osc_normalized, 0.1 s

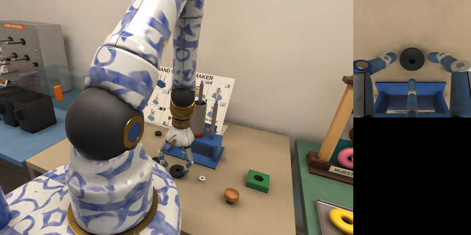R 390 5 49, -1 0 -100, 51 86 0, 68, tips 0 -42 147, 36 21 146, -36 21 146. Base. Camera -162 -204 511, 83 34 -44, 40 -91 5

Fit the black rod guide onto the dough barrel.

[0.001, 0.000, -0.055, 0.000, 0.000, 0.000, 0.17, 0.000, 0.008, 0.000, -0.006, -0.003, 0.000, 0.006, -0.003, 0.000, 0.000, 0.000, 0.000]
